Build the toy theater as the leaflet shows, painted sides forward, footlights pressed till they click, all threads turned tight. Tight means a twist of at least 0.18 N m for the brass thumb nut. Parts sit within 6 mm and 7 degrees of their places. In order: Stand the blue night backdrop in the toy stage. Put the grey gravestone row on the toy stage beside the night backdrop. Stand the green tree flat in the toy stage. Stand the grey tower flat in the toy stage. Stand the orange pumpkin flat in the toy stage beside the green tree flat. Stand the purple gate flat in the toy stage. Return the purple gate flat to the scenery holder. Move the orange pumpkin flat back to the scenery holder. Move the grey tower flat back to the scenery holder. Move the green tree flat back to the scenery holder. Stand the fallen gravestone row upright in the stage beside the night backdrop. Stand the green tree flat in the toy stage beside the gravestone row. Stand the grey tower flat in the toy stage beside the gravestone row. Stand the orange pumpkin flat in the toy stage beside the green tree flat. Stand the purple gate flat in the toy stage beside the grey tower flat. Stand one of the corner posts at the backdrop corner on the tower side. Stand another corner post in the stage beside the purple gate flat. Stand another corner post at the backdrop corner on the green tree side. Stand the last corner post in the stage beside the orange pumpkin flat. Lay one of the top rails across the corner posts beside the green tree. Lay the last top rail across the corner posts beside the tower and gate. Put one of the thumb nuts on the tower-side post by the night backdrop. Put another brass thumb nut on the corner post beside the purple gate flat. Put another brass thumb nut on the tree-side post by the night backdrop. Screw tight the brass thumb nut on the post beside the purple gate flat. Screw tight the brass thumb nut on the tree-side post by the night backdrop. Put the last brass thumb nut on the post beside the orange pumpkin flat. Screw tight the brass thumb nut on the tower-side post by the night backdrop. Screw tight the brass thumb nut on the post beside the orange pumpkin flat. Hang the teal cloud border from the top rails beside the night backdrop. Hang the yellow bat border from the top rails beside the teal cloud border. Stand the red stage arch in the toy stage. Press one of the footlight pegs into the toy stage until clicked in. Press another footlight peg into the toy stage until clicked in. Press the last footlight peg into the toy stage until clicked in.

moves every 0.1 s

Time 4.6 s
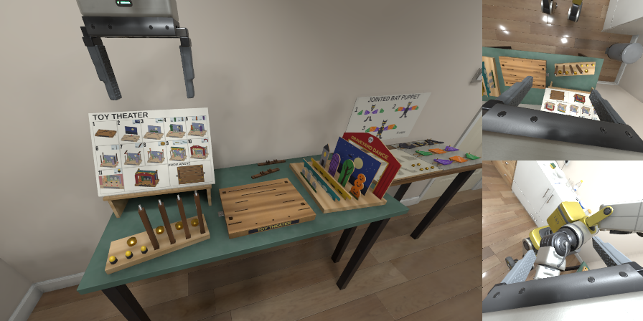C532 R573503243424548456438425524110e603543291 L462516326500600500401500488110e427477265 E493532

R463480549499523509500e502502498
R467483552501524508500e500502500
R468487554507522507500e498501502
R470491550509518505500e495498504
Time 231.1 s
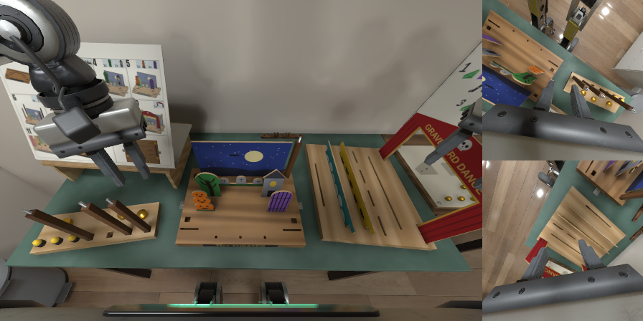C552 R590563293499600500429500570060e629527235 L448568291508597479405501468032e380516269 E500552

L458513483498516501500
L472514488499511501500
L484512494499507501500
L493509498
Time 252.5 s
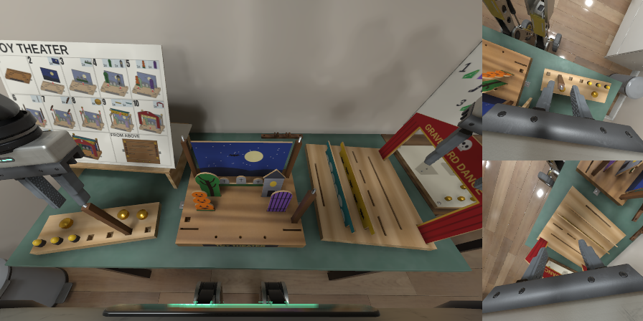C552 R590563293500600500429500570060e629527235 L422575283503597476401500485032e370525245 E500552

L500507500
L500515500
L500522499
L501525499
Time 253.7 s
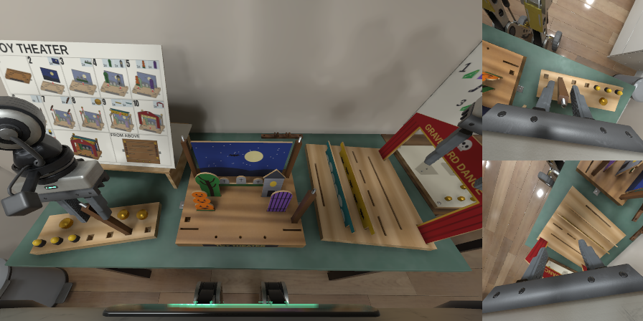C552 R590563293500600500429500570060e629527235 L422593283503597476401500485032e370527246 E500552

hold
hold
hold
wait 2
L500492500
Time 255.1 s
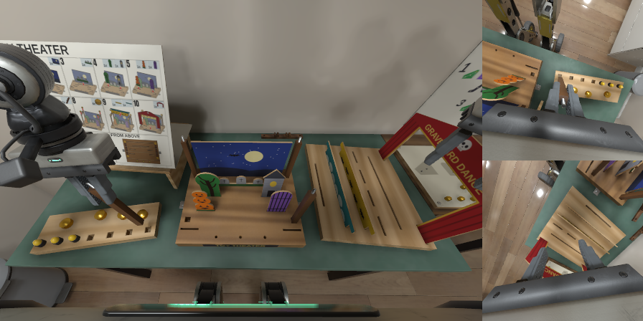C552 R590563293500600500429500570060e629527235 L437578286501597476400499491013e375520261 E500552

L549503510500505499500
L546508510500505499500e531492546
R500500500 L540511509500504499500e532495539
L528512507500503499500
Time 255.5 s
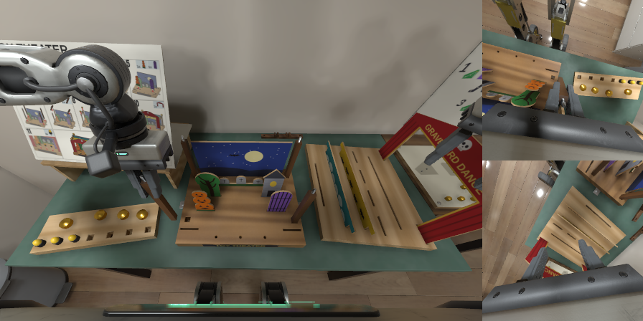C552 R590563293500600500429500570060e629527235 L456580290500597475400499499013e388517282 E500552

L516512504
L506509501
L502505501501500500500
L500502500
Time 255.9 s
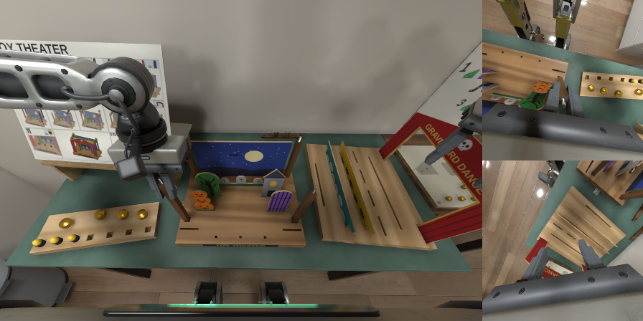C552 R590563293500600500429500570060e629527235 L461584291500597476400500500013e392518286 E500552

hold
hold
L500500500
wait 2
L500501500
L501504500
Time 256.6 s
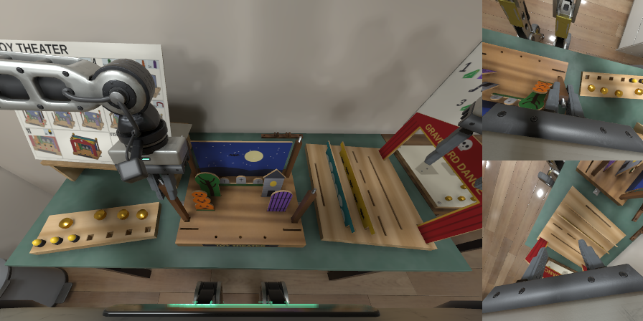C552 R590563293500600500429500570060e629527235 L461585291500597476400500500013e392518286 E500552

L501505500
L501505500
L501506499
L501506499
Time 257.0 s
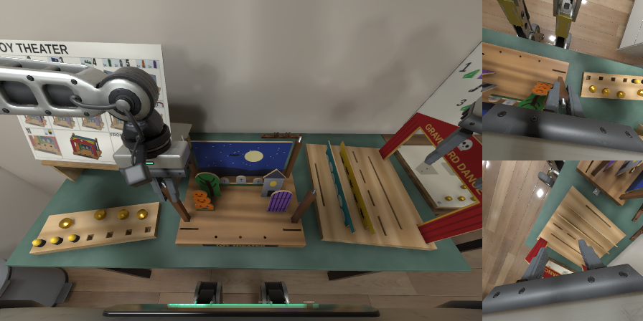C552 R590563293500600500429500570060e629527235 L461587291500597476400500500013e393519287 E500552

L500506500
L500506500
L500506500
L500505500
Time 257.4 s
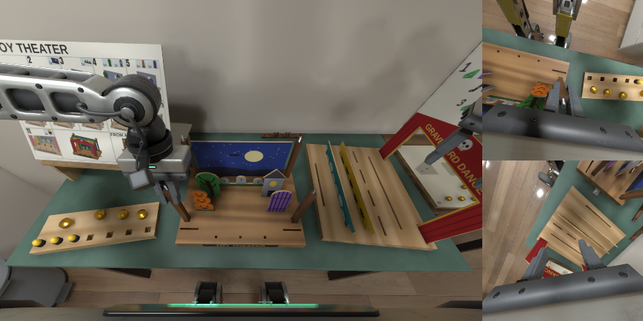C552 R590563293500600500429500570060e629527235 L461590291500597476400500500013e393521287 E500552

L500505500
L500505500
L500506500
L500506500
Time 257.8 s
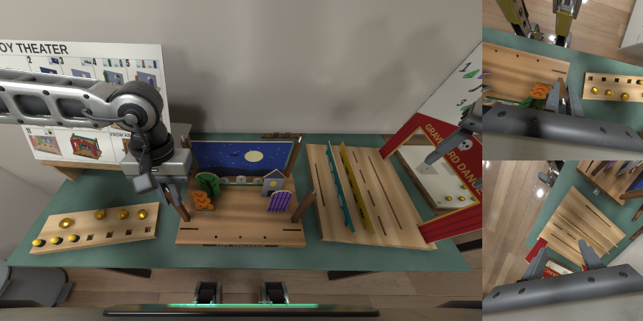C552 R590563293500600500429500570060e629527235 L461592291500597476400500500013e393522287 E500552

L500505500
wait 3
L500503500
L500505500
hold
hold
L500500500
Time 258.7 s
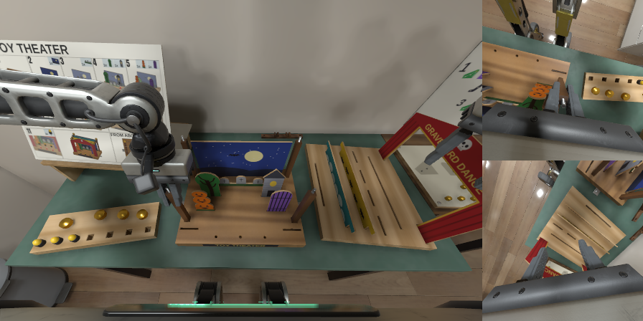C552 R590563293500600500429500570060e629527235 L461592291500597476400500500013e393522288 E500552

hold
hold
L500500500
L500500500500500500513
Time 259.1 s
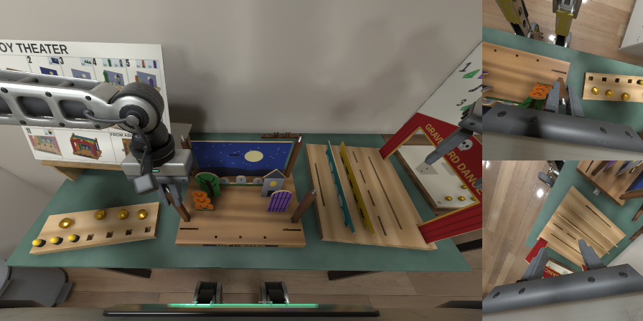C552 R590563293500600500429500570060e629527235 L461592291500597476400500500013e393522287 E500552

hold
hold
hold
R499499501 L500498500
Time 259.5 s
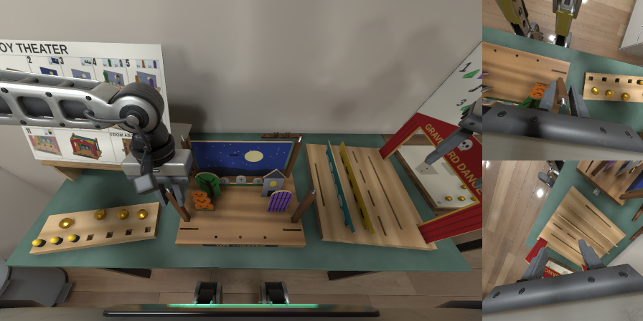C552 R590563293500600500429500570060e629527235 L461592291500597476400500500026e393522287 E500552

R495493504500501500500 L500492500
R489487510500503500500 L499482500
R479487520500505499500 L496467500500499500500
R469491529500507500472 L490456500501496500534
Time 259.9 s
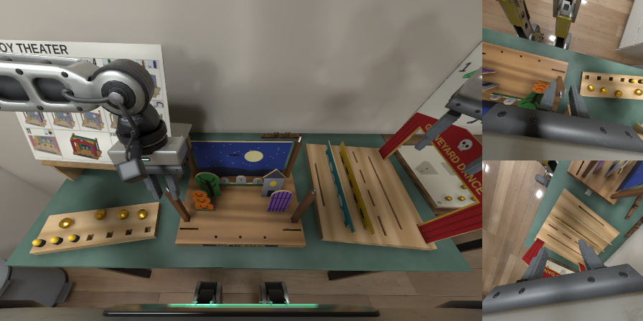C552 R583558300500600499433501574060e628524244 L460582291500597476400500499031e392519286 E500552

R463496534501508500500 L478455501503491500500
R461500535501508500500 L467460501504486500500
R461504535500508500500 L458467501505483501500e468493453
R462507535500509500500 L453474501505481501500
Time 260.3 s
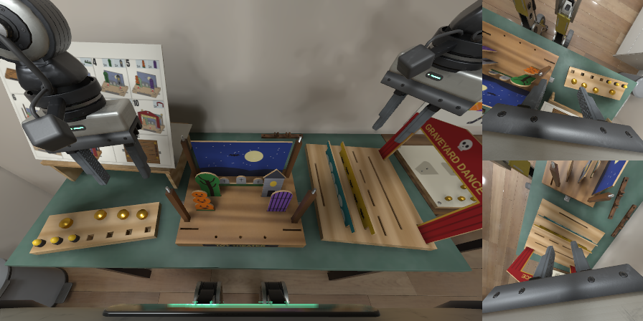C552 R567559315500600499443501582032e621518265 L445565292504599484403500477060e380514270 E500552

R462509535501509500500e475490541 L449480501506479502500
R462511534501508500500 L447485501506478503500
R463513534501508500500 L445491502506478504500
R464516534500508500500 L445496502505478504500
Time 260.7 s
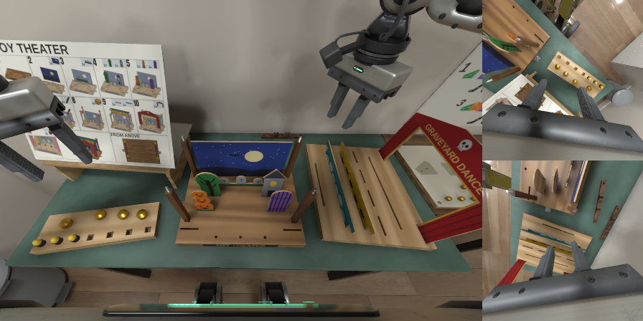C552 R550564329500600500453501589032e609515283 L422560292504600494415501447060e371520248 E500552

R464518534500508500500 L448501502505479504500
R464521533501508500500 L455506501504482504500
R466524532501508500500 L470510501502488503500
R468527531501507501500 L485510501501494502500
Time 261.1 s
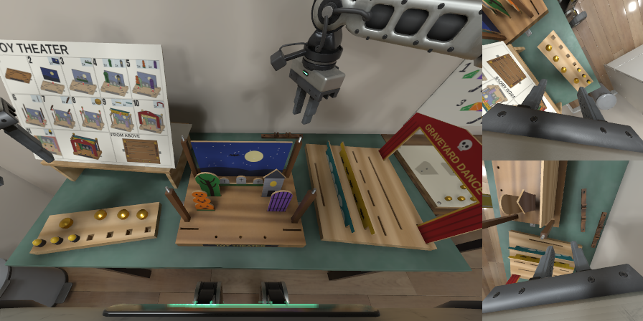C552 R535574343500600499464501593032e593518297 L406563292501600499429500430060e369527234 E500552

R469530530501507501500 L495507501
R471533528501506500500
R473537525501506500500
R477541523501505500500
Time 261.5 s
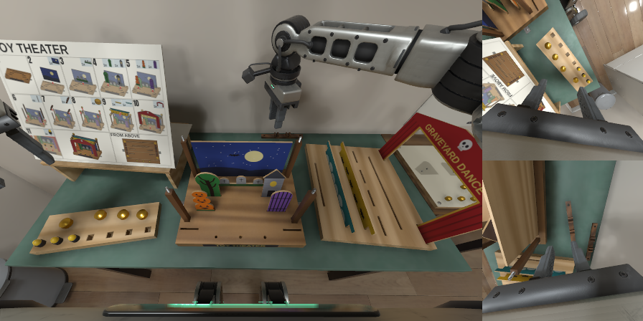C552 R522588354500600500474500596032e576525304 L405564292500600500430500429060e369528233 E500552

R482545519501504500500
R487548514500503500500
R493548509500502500500
R497544505
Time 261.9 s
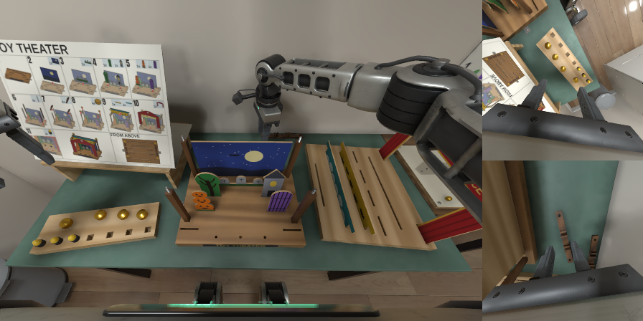C552 R516608359500600499478501597032e564536307 L405564292500600500430500429060e369528233 E500552

R500533502
R501521500
R501511500
R501506500
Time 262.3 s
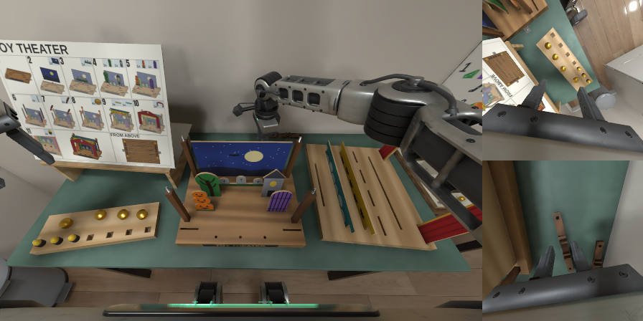C552 R516617360500600500477500597032e561542306 L405564292500600500430500429060e369528233 E500552

hold
hold
hold
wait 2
R500508500
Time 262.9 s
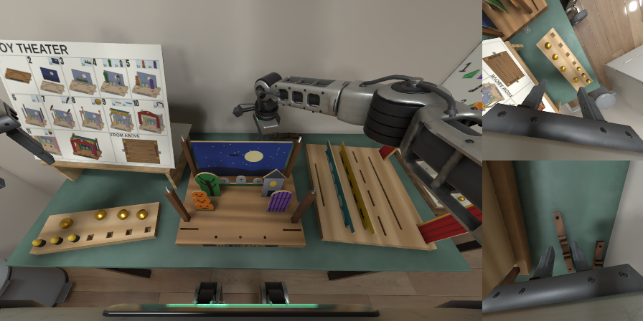C552 R516617360500600500477500597032e561542306 L405564292500600500430500429060e369528233 E500552

R500517500
R500522500
R500522500
R500520500
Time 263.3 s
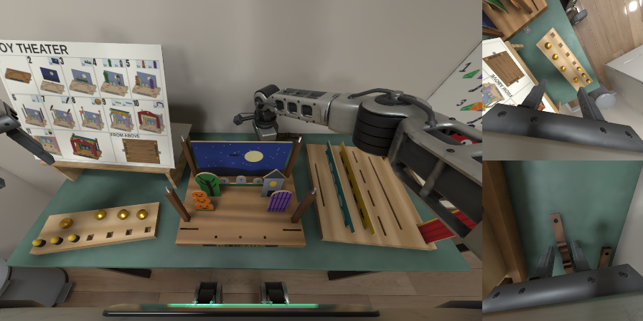C552 R516626360500600500477500597032e558547305 L405564292500600500430500429060e369528233 E500552

R500515500
R500508501
R500503500
hold
R500500500500500500468
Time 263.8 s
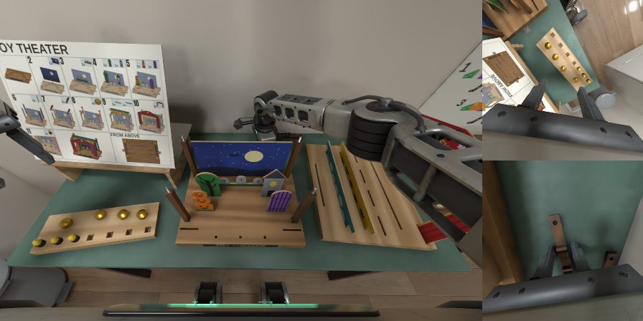C552 R516630360500600500477500597032e555550304 L405564292500600500430500429060e369528233 E500552

hold
hold
hold
hold
hold
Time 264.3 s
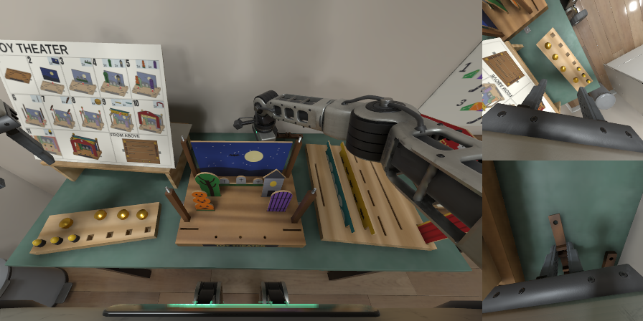C552 R516630360500600500477500597017e555550304 L405564292500600500430500429060e369528233 E500552

R500491500
R500480500
R500467500
R500458500500499500500
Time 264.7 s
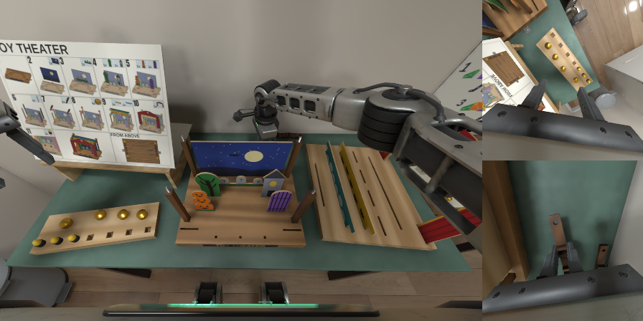C552 R516619360500600500477500597017e559545305 L405564292500600500430500429060e369528233 E500552

R498452498500498500500
R496449496500497500500
R492449492500495500500e508469503
R488450489500492500500
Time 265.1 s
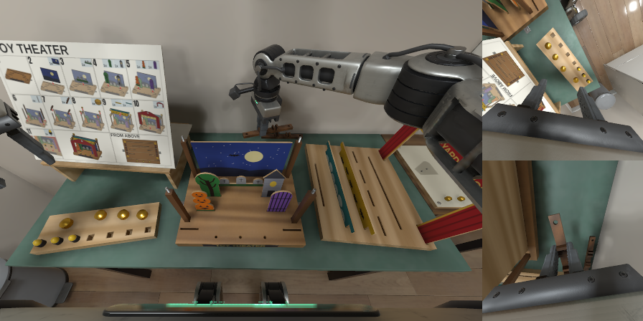C552 R514598357500600501471499596017e565533307 L405564292500600500430500429060e369528233 E500552

R484453485500489500500
R480457481499487500500
R476461477499484500500
R472465474499481500500
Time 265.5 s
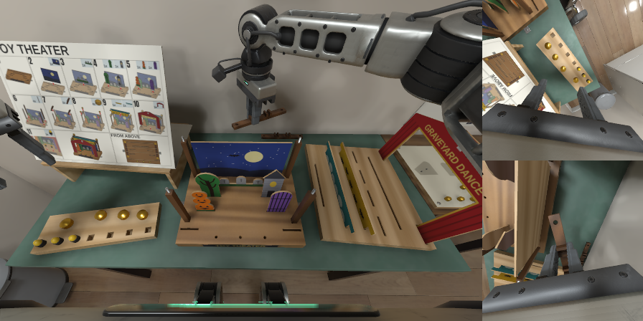C552 R505580348500600500451500587017e565523307 L405564292500600500430500429060e369528233 E500552

R469471471500479500500
R467476468500477500500
R465481466500476500500
R463486465499475500500
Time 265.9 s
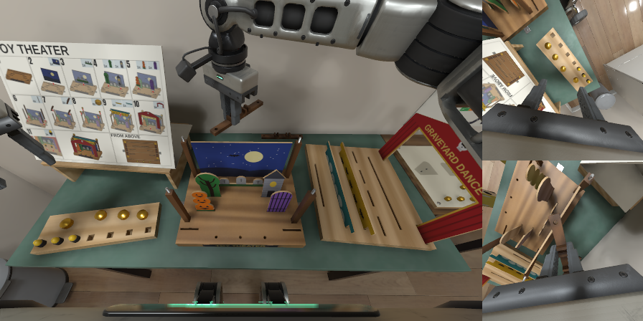C552 R490570334500600500424500565017e559517307 L405564292500600500430500429060e369528233 E500552

R462492465499474500500
R462495465500474500500
R462499464500475500500
R463504464500475500500
